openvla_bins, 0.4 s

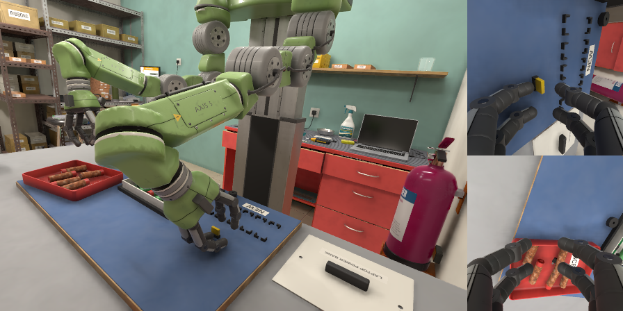R -442 -45 732, 10 98 15, 97 -6 -23, 32, tips 19 -24 146, 18 24 147, -18 24 146, -18 -24 146. L -24 143 464, 43 65 63, 56 -74 38, 25, tips 18 19 147, 18 -22 146, -18 -18 147, -18 18 146. Base. Camera 314, 9 -96 -28

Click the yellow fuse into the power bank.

128 128 128 128 128 128 64 128 128 128 128 128 128 128 128 128 128 128 128 129 126 129 96 121 144 48 128 128 128 128 131 128 128 128 128 128 128 128 128 128 128
